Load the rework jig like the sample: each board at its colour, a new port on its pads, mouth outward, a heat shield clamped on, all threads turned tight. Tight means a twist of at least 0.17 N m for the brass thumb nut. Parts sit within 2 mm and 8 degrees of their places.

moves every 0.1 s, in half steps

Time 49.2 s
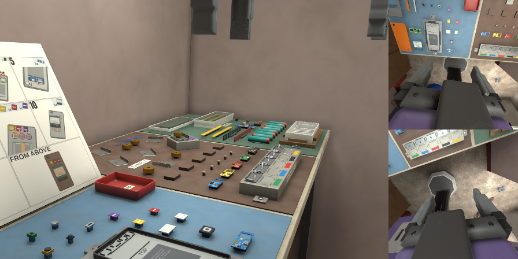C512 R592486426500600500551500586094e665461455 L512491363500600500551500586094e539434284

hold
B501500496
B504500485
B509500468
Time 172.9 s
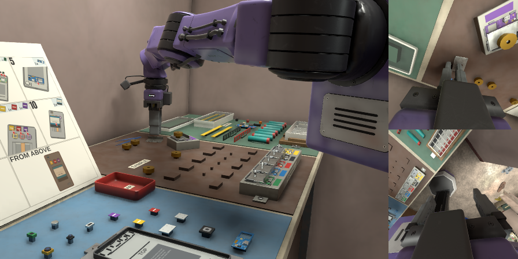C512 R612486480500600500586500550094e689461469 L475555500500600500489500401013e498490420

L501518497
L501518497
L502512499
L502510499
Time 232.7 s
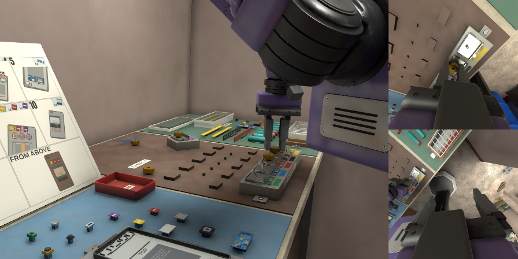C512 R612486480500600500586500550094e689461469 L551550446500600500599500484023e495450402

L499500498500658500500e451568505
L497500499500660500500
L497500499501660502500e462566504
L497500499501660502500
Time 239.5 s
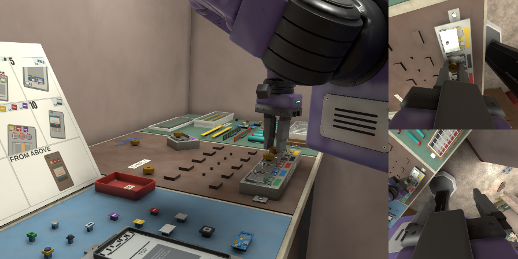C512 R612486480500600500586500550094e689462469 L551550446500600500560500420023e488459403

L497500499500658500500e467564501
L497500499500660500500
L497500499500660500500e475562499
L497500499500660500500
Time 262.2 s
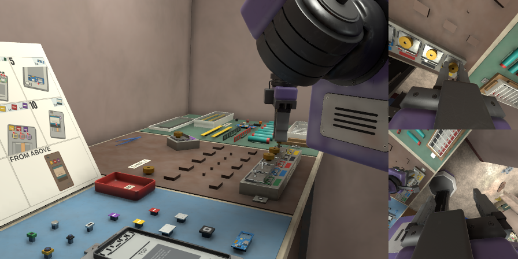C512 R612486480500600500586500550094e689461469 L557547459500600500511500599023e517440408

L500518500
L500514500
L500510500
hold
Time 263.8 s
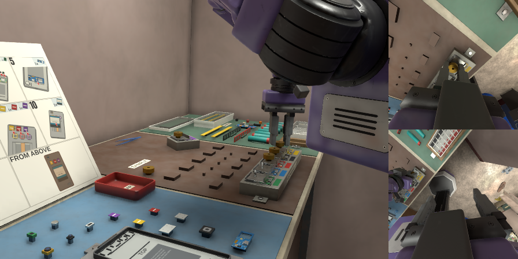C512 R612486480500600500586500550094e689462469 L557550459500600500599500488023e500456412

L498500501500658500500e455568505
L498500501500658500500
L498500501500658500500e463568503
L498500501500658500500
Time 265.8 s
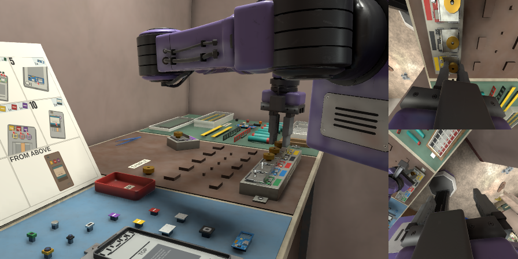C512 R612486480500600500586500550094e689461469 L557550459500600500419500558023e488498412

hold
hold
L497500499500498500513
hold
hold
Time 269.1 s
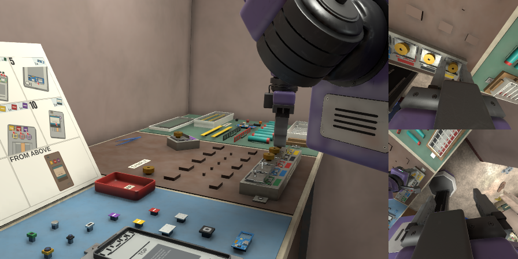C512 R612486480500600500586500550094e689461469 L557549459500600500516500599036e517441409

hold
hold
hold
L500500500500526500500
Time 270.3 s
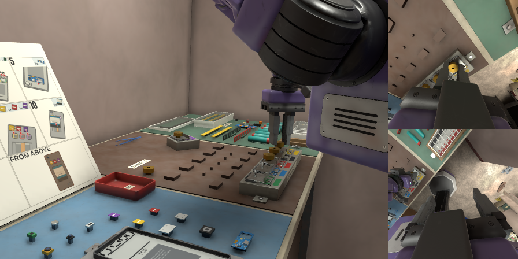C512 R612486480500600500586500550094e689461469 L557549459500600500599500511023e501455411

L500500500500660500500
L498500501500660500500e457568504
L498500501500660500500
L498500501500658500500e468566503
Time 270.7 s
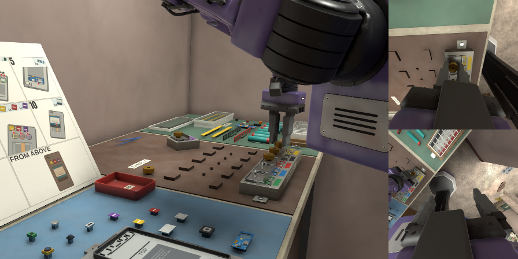C512 R612486480500600500586500550094e689461469 L557549459500600500572500431023e494465412

L498500501500658500500
L498500501500658500500e476564501
L498500501500660500500
L498500501500660500500e482562500
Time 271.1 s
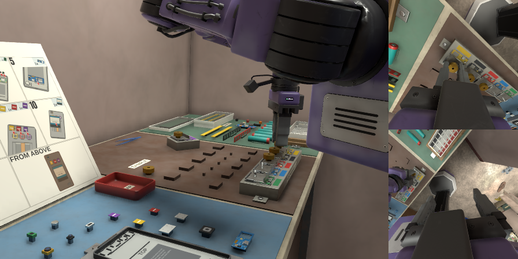C512 R612486480500600500586500550094e689461469 L557550459500600500493500400023e490475413

L498500501500658500500
L498500501500658500500e488560499
L498500501500658500500
L498500501500660500500e493562499
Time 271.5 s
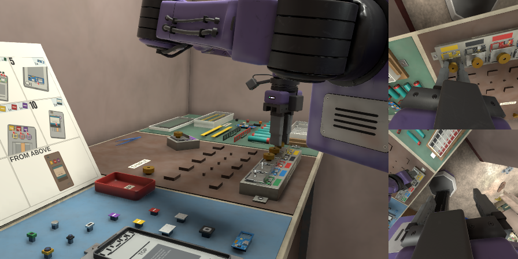C512 R612486480500600500586500550094e689462469 L557550459500600500419500441023e488484413

L498500501502660499500
L498500501502660499500e496560496
L498500501502660499500
L498500501500632500500e501548497
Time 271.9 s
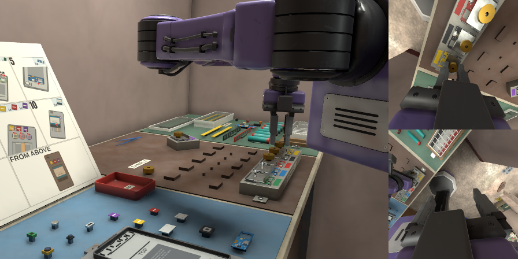C512 R612486480500600500586500550094e689461469 L557550459500600500401500513023e488493412

L498500501500586500500
hold
hold
hold
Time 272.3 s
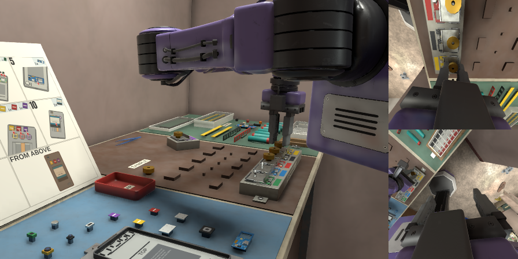C512 R612486480500600500586500550094e689462469 L557550459500600500418500558023e488497412

hold
L498500501500500500513
hold
hold
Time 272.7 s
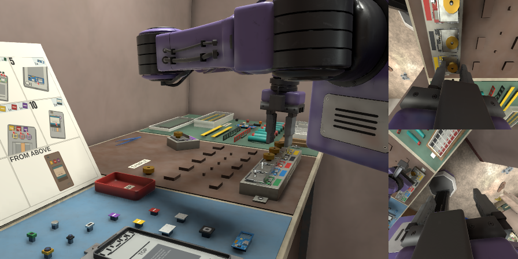C512 R612486480500600500586500550094e689462469 L557550459500600500419500558036e488497412

hold
L502500499500492500500
L502500499500452500500
L502500499500404500500e499466503
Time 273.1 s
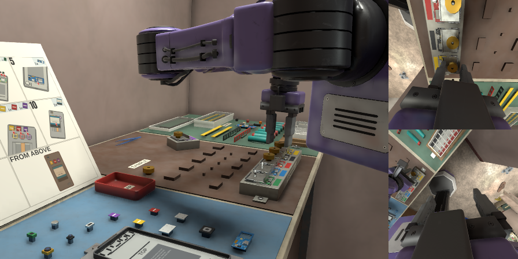C512 R612486480500600500586500550094e689462469 L557550459500600500415500553036e488496412

L500500500500366500500
L500498500500350500500e498454501
L500498500500344500500
L501500497499342498500e502446499
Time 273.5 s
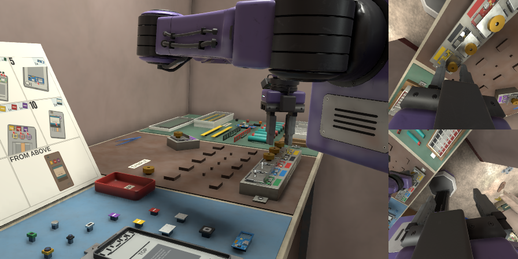C512 R612486480500600500586500550094e689461469 L557550459500600500400500491036e488489412

L499500498500340500500e504446500
L499500498500340500500
L500498500500342500500e512444501
L500500500500342500500
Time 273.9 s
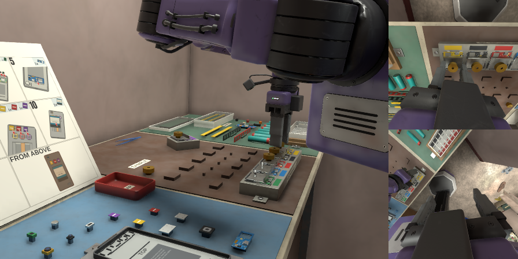C512 R612486480500600500586500550094e689461469 L557550459500600500443500418036e489480412

L500500500500342500500e515442499
L500500500500340500500
L500498500500340500500e521442498
L500498500499340498500
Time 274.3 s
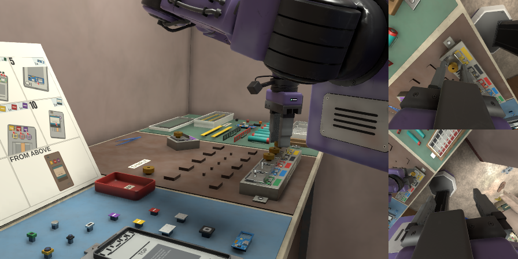C512 R612486480500600500586500550094e689461469 L557550459500600500526500403036e492470412

L500498500499342498500e528442497
L500500500500342500500e531440495
L498500501500342500500
L500500500500340500500e542438495
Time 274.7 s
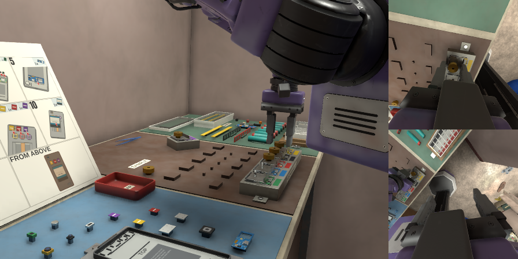C512 R612486480500600500586500550094e689461469 L557550459500600500595500468036e497460412

L500498500500340500500
L500498500500340500500e550440493
L500500500499342498500
L498500501499342498500e558444491
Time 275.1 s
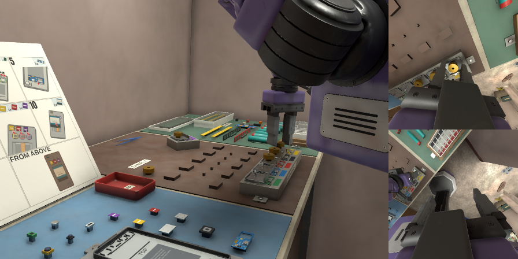C512 R612486480500600500586500550094e689461469 L557550459500600500585500552036e505450411

L498500501500342500500
L498498501500348500500e568448488
L498498501500390500500
L500498500500436500476
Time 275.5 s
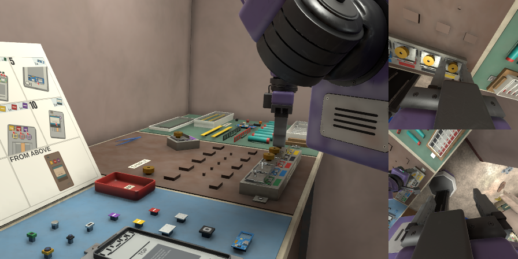C512 R612486480500600500586500550094e689461469 L557550459500600500521500598036e515442409

hold
hold
hold
L500500500500508500500
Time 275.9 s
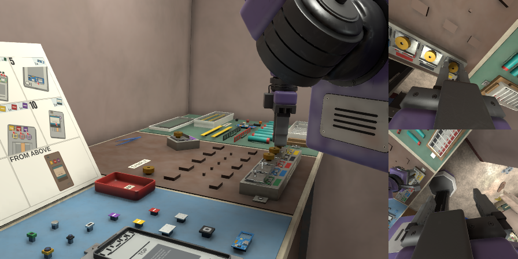C512 R612486480500600500586500550094e689461469 L557549459500600500509500600023e517441409

L500502500500548500500
L500502500500596500500e451534509
L500502500500634500500
L500502500500652500500e428558512
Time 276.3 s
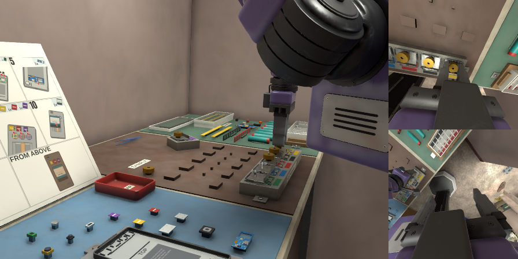C512 R612486480500600500586500550094e689461469 L557549459500600500547500588023e512445410

L500502500500658500500
L500502500500658500500e433568509
L500502500499658498500
L500500500499658498500e445570507
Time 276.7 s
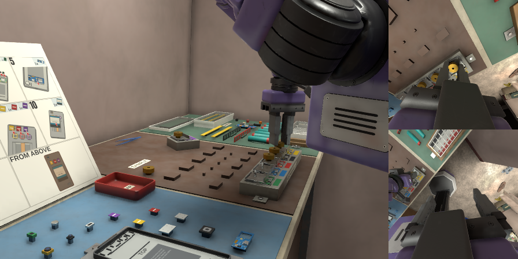C512 R612486480500600500586500550094e689461469 L557550459499600500598500522023e502454411

L500500500499660498500
L500502500500660500500e457568504
L498500501500660500500
L498500501500658500500e465568502
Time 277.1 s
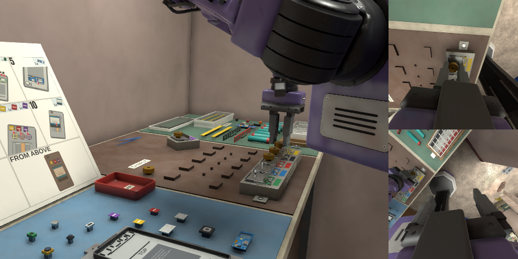C512 R612486480500600500586500550094e689462469 L557550459500600500579500439023e495464412

L498500501500658500500
L498500501500658500500e474566502
L498500501500660500500
L498500501500660500500e479564499
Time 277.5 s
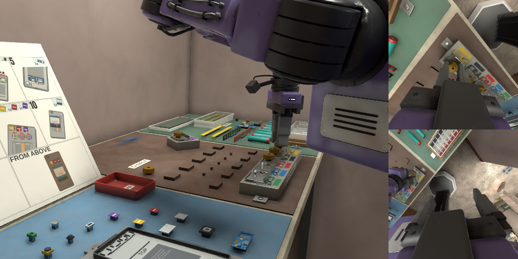C512 R612486480500600500586500550094e689462469 L557550459500600500515500401023e491474413

L498500501500660500500
L498500501500658500500e486562498
L498500501500658500500
L498502501500658500500e489560496
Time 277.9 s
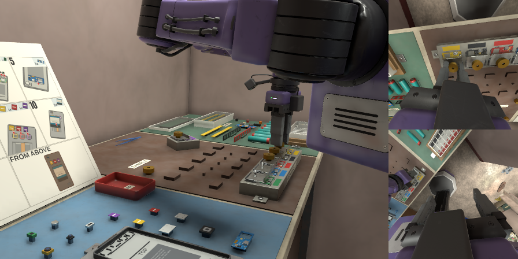C512 R612486480500600500586500550094e689462469 L557550459500600500426500432023e488484412

L498500501500660500500
L498500501500660500500e496558497
L498500501500660500500
L498502501500650500500e500560496
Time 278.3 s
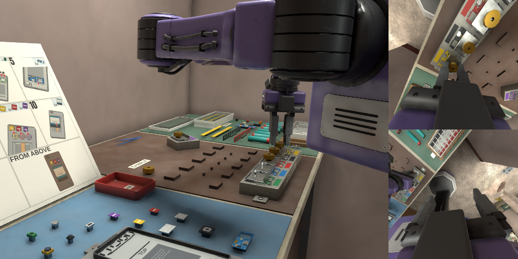C512 R612486480500600500586500550094e689462469 L557550459500600500400500502023e488492412

L498500501500610500500
L498500501500564500500
hold
hold
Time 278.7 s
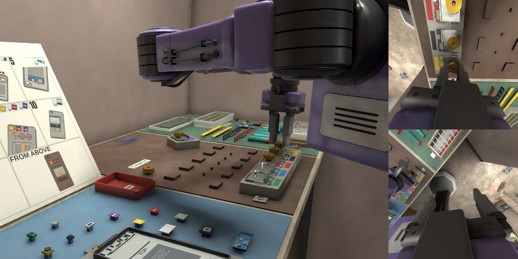C512 R612486480500600500586500550094e689461469 L557550459500600500418500558023e488498412

hold
hold
L498500501500498500513
hold
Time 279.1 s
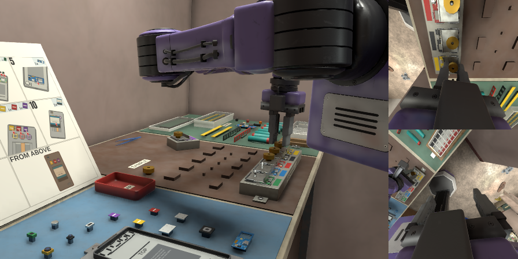C512 R612486480500600500586500550094e689461469 L557550459500600500419500559035e488498412

hold
hold
L502500499500474500500
L502500499500428500500e499472503
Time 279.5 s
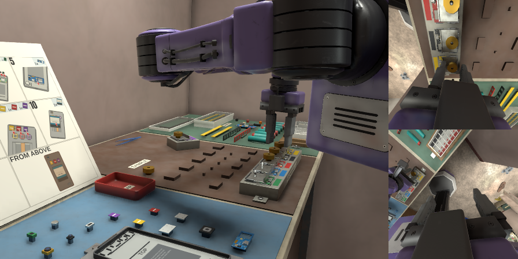C512 R612486480500600500586500550094e689461470 L557550459500600500417500556036e488497412

L502500499500384500500e499462503
L500500500500356500500
L500500500500346500500e501448502
L500500500500342500500
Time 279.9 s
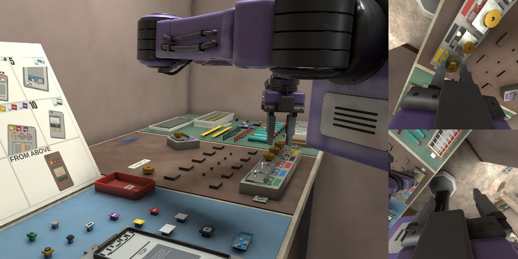C512 R612486480500600500586500550094e689461470 L557550459500600500400500491036e488490412

L500500500500342500500e505444502
L500498500500342500500e507442501
L499498498500340500500e509444500
L499498498500340500500
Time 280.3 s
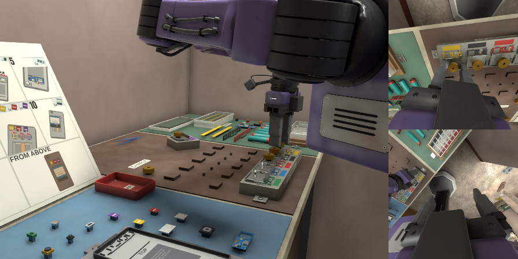C512 R612486480500600500586500550094e689461469 L557550459500600500443500418036e489481413

L500500500500340500500e513444500
L500500500500342500500
L500500500499342498500e520444499
L500500500500342500500e521442498
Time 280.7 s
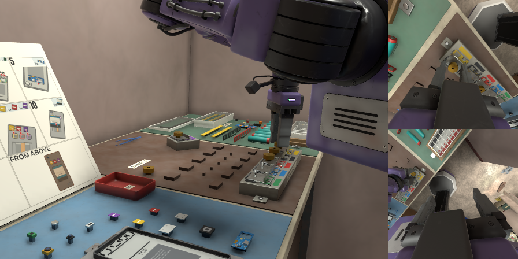C512 R612486480500600500586500550094e689461469 L557550459500600500515500401036e492472413

L500500500500340500500
L500498500500340500500e530440496
L500498500500340500500
L500498500499342498500e535440494
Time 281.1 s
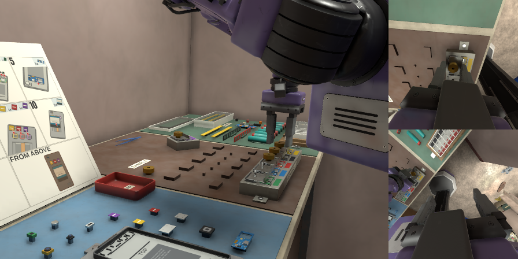C512 R612486480500600500586500550094e689461469 L557550459500600500586500448036e496462412

L500500500499342498500e542440495
L498500501500342500500e546440493
L498500501500340500500
L500498500500340500500e558440491
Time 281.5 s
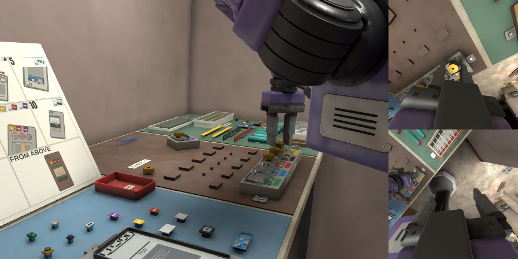C512 R612486480500600500586500550094e689461469 L557550459500600500595500532036e503452411

L500498500500340500500
L500500500500342500500e566446489
L498500501500368500500
L498500501500414500500
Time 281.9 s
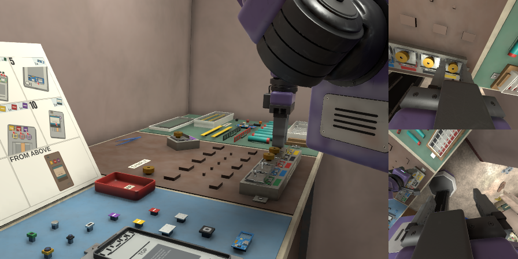C512 R612486480500600500586500550094e689461469 L557550459500600500528500596036e514443409

L500498500500458500476
hold
hold
L500500500
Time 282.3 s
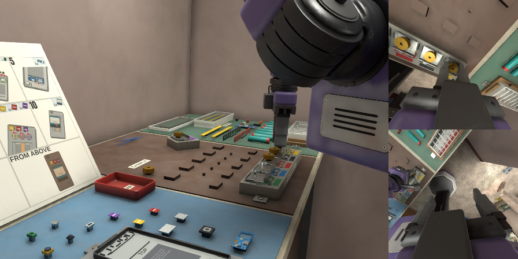C512 R612486480500600500586500550094e689461469 L557550459500600500510500600023e516441409

L500500500502526499500
L500500500500572500500e461526506
L500500500500616500500
L500500500500644500500e429554511
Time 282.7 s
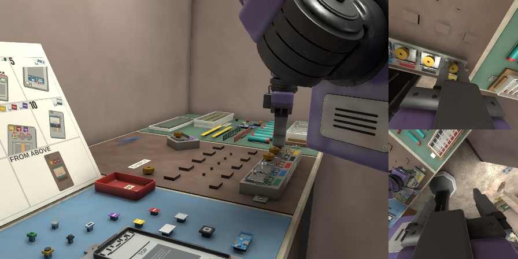C512 R612486480500600500586500550094e689462469 L557550459500600500529500596023e512444410

L500500500500656500500
L500500500499658498500e433566509
L500500500499658498500
L500500500499658498500e445568507
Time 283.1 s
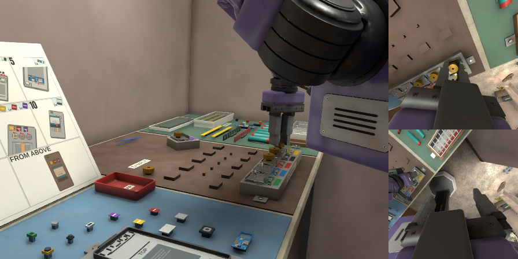C512 R612486480500600500586500550094e689462469 L557550459500600500595500532023e502453411

L499500498500660500500
L499500498500660500500e453568504
L499500498500658500500
L499500498500658500500e463568503
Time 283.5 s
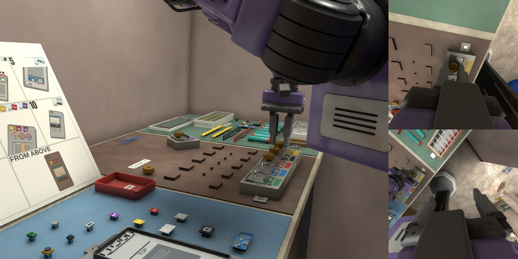C512 R612486480500600500586500550094e689461469 L557550459500600500590500457023e495464412

L497500499500658500500
L497500499499660498500e474566502
L497500499500660500500
L497500499500660500500e479562499
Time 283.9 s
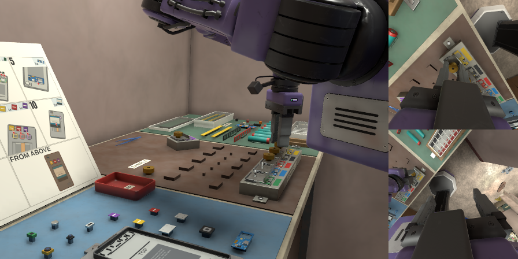C512 R612486480500600500586500550094e689462469 L558550459500600500526500403023e491473413

L497500499500658500500
L498500501500658500500e487564500
L498500501500658500500
L498500501500660500500e490564498
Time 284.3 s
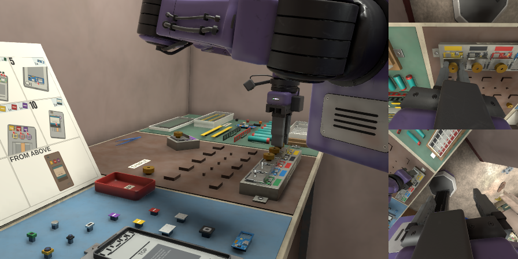C512 R612486480500600500586500550094e689462469 L558550459500600500443500418023e489483413

L498500501500660500500
L498500501500658500500e496560497
L498500501500658500500
L498500501500658500500e501556497
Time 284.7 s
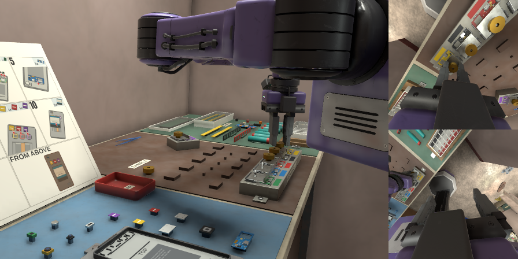C512 R612486480500600500586500550094e689461470 L557550459500600500400500502023e488492412

L498500501502634499500
L498500501502588499500
hold
hold
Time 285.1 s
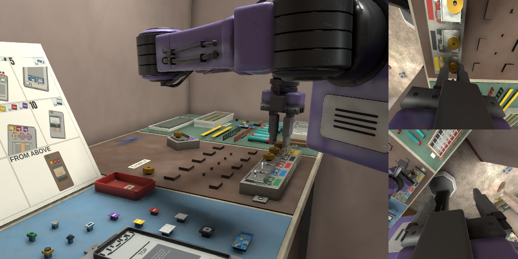C512 R612486480500600500586500550094e689462469 L557550459500600500417500555023e488498412

L498500501500504500500
hold
hold
L498500501500498500513
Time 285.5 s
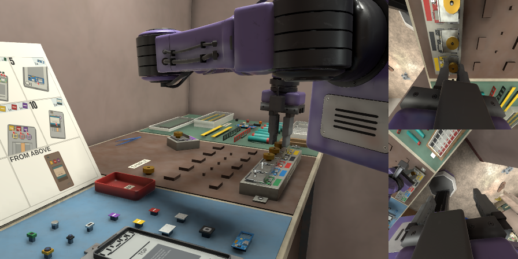C512 R612486480500600500586500550094e689462469 L557550459500600500419500559023e488498412

hold
hold
L502500499
L502500499500492500500
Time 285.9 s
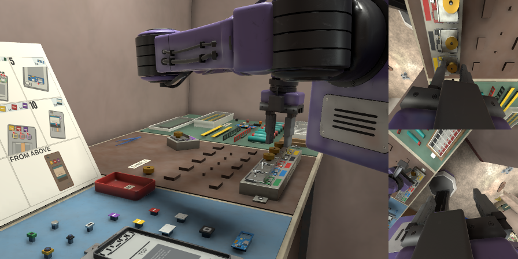C512 R612486480500600500586500550094e689462469 L557550459500600500419500558036e488498412

L502500499500454500500e501488502
L502500499500408500500
L500500500500372500500e499460503
L500500500500356500500
